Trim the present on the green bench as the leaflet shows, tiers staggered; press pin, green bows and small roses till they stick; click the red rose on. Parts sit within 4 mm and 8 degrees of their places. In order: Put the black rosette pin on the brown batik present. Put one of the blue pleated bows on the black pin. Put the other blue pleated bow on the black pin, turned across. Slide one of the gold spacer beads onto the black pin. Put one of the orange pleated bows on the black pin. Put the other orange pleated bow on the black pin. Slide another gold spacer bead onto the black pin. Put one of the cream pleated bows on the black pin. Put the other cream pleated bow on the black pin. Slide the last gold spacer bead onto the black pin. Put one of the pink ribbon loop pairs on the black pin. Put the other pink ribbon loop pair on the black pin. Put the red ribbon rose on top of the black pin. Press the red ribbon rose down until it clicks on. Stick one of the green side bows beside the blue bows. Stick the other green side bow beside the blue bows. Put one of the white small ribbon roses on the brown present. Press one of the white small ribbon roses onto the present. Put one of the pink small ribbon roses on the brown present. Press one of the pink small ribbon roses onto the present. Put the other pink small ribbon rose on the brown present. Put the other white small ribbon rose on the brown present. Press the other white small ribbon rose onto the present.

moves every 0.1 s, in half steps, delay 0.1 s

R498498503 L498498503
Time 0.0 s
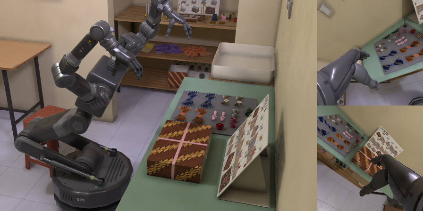C527 R470665649500600500599500486096t515488623i521606624m504606625r487607622l472604602e397673668 L529657767500600500401500513096t515512623i521394624m504394625r487393622l472396602e490663824

R495492504 L495492504
R492480504500500497500e501494486 L490478503498500499500e494484498
R489464504e497480478 L488462503500500497500e490468500
R488450503e492464474 L488448503e488454499
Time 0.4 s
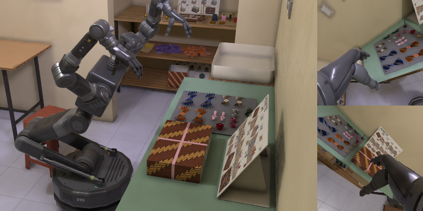C527 R470663649501600500599499486096t515488623i521606624m504606625r487607622l472604602e397672667 L529654767500600500401500513096t515512623i521394624m504394625r487393622l472396602e489662824

R490442503e494450481 L490442503500500497500e489450492
R496438502e497444488 L495438504e486450485
R500444503500500500500e496444492 L499444504e488454483
R500452503e492450491 L500452503e491458488
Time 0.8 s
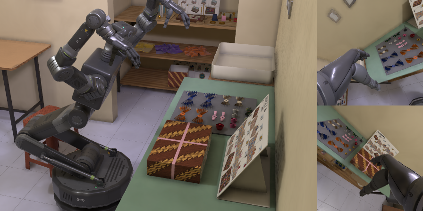C527 R468651650501600500599499486096t515488623i521606624m504606625r487607622l472604602e395663664 L527642767502600500401502514096t515512623i521394624m504394625r487393622l472396602e486652823

R500456503e487452490 L500458503e493460492
R499454502e489452492 L499456502e492458491
R499452502e490448493 L499454502e488458489
R500454503e492450494 L500454503e488458489
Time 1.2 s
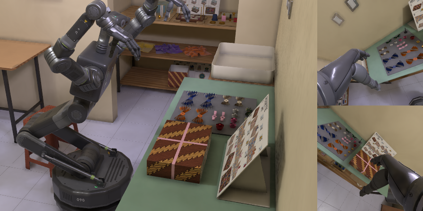C527 R468642649501600500599499486096t515488623i521606624m504606625r487607622l472604602e393653662 L527633767502600500401502514096t515512623i521394624m504394625r487393622l472396602e484644821

R500454503e492450494 L502456504500500500500e488460489
R502456504e492452494 L502458504e490462490
R502456504e494452495 L502458501e490462487
R502456501e495450496 L502458501500500500500e488460483
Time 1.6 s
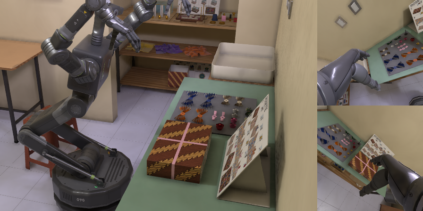C527 R469634650501600500599499486096t515488623i521606624m504606625r487607622l472604602e392642662 L528625767501600500401501514096t515512623i521394624m504394625r487393622l472396602e482635819

R502456501e496452495 L502460501e488462483
R504460501500500500500e498454493 L503462502e491466486
R505468504e496460492 L505470504499500502500e498472489
R506480502499500502500e497472490 L506484502e503484492
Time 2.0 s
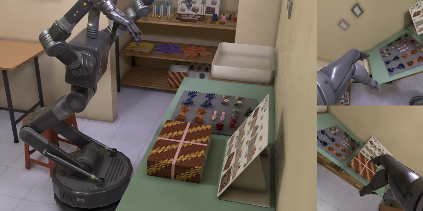C527 R470626649501600500599499486096t515488623i521606624m504606625r487607622l472604602e391633661 L528617767501600500401501514096t515512623i521394624m504394625r487393622l472396602e480628817

Re502490491 L506496502502500501500e505496494
hold
L500498503500500500500
R498496503500500500500
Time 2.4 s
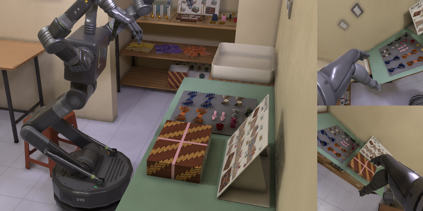C527 R470625649500600500599500486096t515488623i521606624m504606625r487607622l472604602e391629659 L530617766500600501401500514096t515512623i521394624m504394625r487393622l472396602e480626816

hold
L495496504
B501497499
B504492495
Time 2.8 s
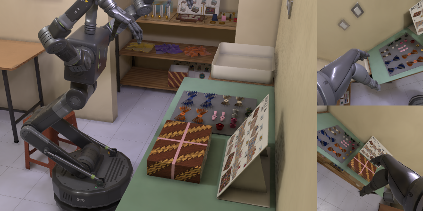C527 R470625649500600500599500486096t515488623i521606624m504606625r487607622l472604602e391629660 L529616766500600500401500513096t515512623i521394624m504394625r487393622l472396602e480626816

B508484491
B511475486
B514467482
B518460478
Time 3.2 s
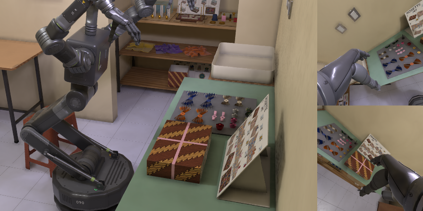C527 R469624640500600500599500483096t515488623i521606624m504606625r487607622l472604602e390629653 L531616755500600500401500516096t515512623i521394624m504394625r487393622l472396602e483626807

B520455475
B522450472
R500498500 B524446470
B526442468
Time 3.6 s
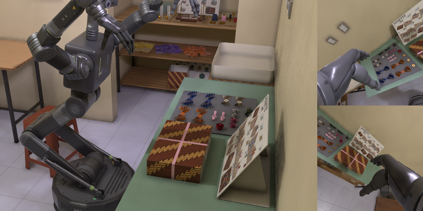C527 R463625613500600500597500476096t515488623i521606624m504606625r487607622l472604602e386629635 L535616724500600500403500524096t515512623i521394624m504394625r487393622l472396602e490626782

B526439467
B526438466
B526439466
B526439466
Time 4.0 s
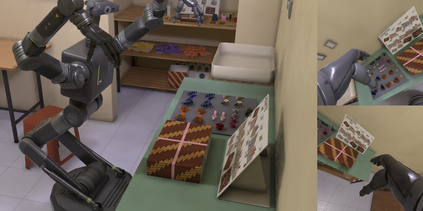C527 R454625581500600500594500467096t515488623i521606624m504606625r487607622l472604602e379629610 L535617683500600500406500533096t515512623i521394624m504394625r487393622l472396602e497626747

B525442468
B524445470
B523450473
B520457476
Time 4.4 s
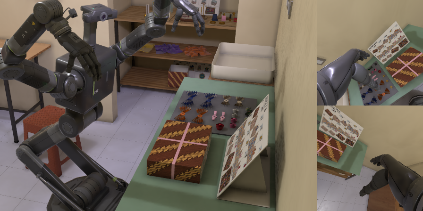C527 R442625551500600500591500458096t515488623i521606624m504606625r487607622l472604602e370629587 L532616646500600500409500542096t515512623i521394624m504394625r487393622l472396602e500626712

B517462479
B514468482
B511476487
B507484491
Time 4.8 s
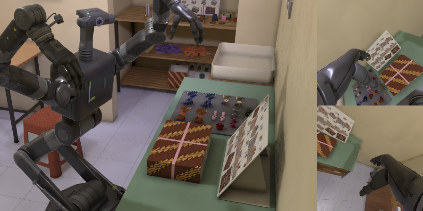C527 R433625533500600500588500453096t515488623i521606624m504606625r487607622l472604602e363629572 L529616623500600500412500547096t515512623i521394624m504394625r487393622l472396602e501626689

B503492496
hold
hold
hold
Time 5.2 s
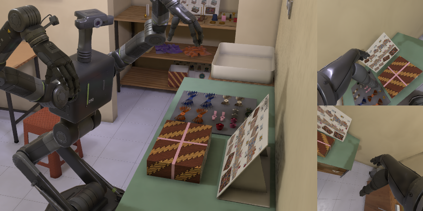C527 R431625530500600500588500452096t515488623i521606624m504606625r487607622l472604602e360629568 L528616619500600500412500548096t515512623i521394624m504394625r487393622l472396602e500626682

hold
hold
hold
hold
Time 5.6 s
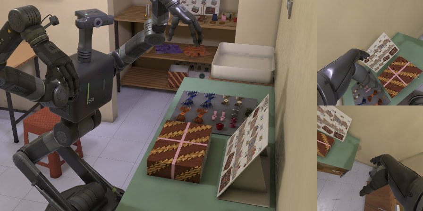C527 R431625530500600500588500452096t515488623i521606624m504606625r487607622l472604602e361629568 L528616618500600500412500548096t515512623i521394624m504394625r487393622l472396602e500626682

hold
R499496504 L499498504
R499498502 Li499500500m500510500r500504501
Li497500500m500534493r500524499l501512505
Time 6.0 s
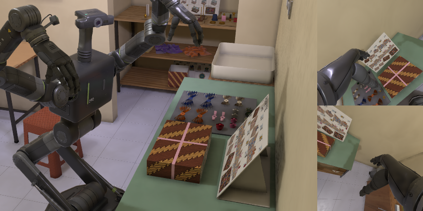C527 R431625530500600500588500452096t515488623i521606624m504606625r487607622l472604602e361629568 L528616618500600500412500548096t515512623i521394624m504394625r487393622l472396602e500626682

Li495500500m501555471r501557481l504543504
Li495500500m502548457r502559455l507562480
Lm502525462r503537450l505549456
Lr501510468l502521458
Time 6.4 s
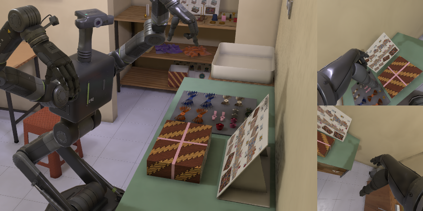C527 R431625530500600500588500452096t515488623i521606624m504606625r487607622l472604602e360629568 L528616618500600500412500548073t515512623i516395624m505453590r489457590l478453595e500626682

Lm500502493r501501489l500501477
Lm500501495r500501497l501499495
Lr500499496l501499497
hold
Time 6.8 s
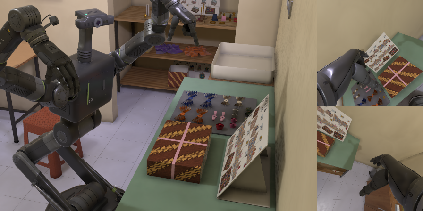C527 R431625530500600500588500452096t515488623i521606624m504606625r487607622l472604602e360629568 L528616618500600500412500548072t515512623i515395624m506457576r490461569l479461562e500626682

Lr500500498
Lr500500499l500500499
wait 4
L512488511t500498501i500508502
L530478520t500493502i500513502e480476510
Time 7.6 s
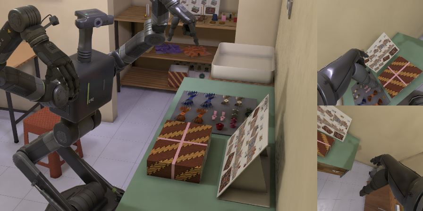C527 R431625530500600500588500452096t515488623i521606624m504606625r487607622l472604602e361629568 L528616618500600500412500548071t515512623i515395624m506457574r490460566l479461560e500626682

L556480535500498500500t500488501i500516497e484472521
L579492547500496500500t500487501i500512494e496478529
L604504558500494500500i500510487e506490529
L613512563498494499500i501511486e508496516
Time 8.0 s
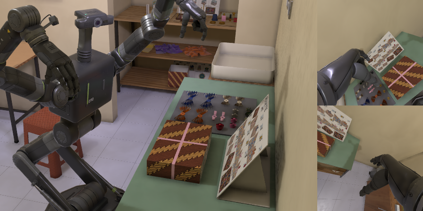C527 R431625530500600500588500452096t515488623i521606624m504606625r487607622l472604602e360629568 L540614625500600501412499547048t515498626i515414620m506457574r490460566l479461560e498622686

L607518561498494499500t500498497i501510489e511504506
L596524552t500495492i501510495
L584526548500496500500t500490484i501509499
L567526541501496498500t500490484i501512500e497508488
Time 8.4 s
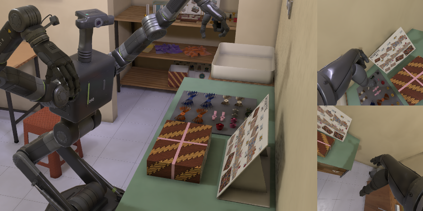C527 R431625530500600500588500452096t515488623i521606624m504606625r487607622l472604602e361629568 L561618636499600500410500544035t516492620i517428608m506457574r490460566l479461560e499622687

L556524535500496497500t501490489i501505500e515510504
L534514521t502490496i501505500e520512513
L516508512t501489499i500503500e516508512
Lt501490500i500503500e505502504
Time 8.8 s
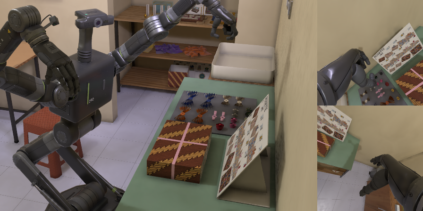C527 R431625530500600500588500452096t515488623i521606624m504606625r487607622l472604602e360629568 L571623641500600500409500542017t517479607i518437608m506457574r490460566l479461560e501624688

Lt501491500
Lt500502499i500503499
Li500501500
Lt500499500
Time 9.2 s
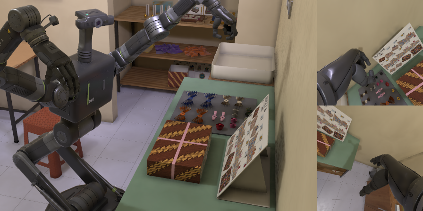C527 R431625530500600500588500452096t515488623i521606624m504606625r487607622l472604602e361629568 L571622641501600500409501542009t517472606i518439608m506457574r490460566l479461560e502624688

Lt500497500i500499500
Lt500496500
L502502504t500496500e513506510
L510516510t500499499i500502499e548524539
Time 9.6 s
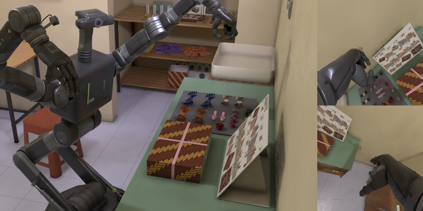C527 R431625530500600500588500452096t515488623i521606624m504606625r487607622l472604602e361629568 L571623641501600500409501542007t517470606i518439608m506457574r490460566l479461560e502624688

L520534517t500499500i499500500e570540560
L535558526500496500500i500501500e573554570
L544578531t501497499i501503499m500499498r500500499l500500498
L554594535499494502500t500499500i500499500m500499500r500500501l501500500
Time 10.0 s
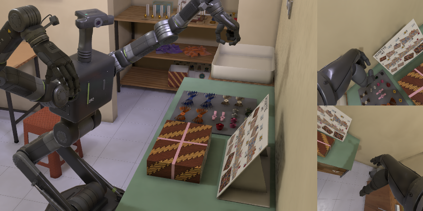C527 R431625530500600500588500452096t515488623i521606624m504606625r487607622l472604602e360629568 L576631644501600500409501540005t517468606i518439608m506457574r490460566l479461560e513631698

L558606539499494502500i500499500m500500501r500500501
L563612540499492502500l500500501
L564612541500494500500
L564612541500494500500
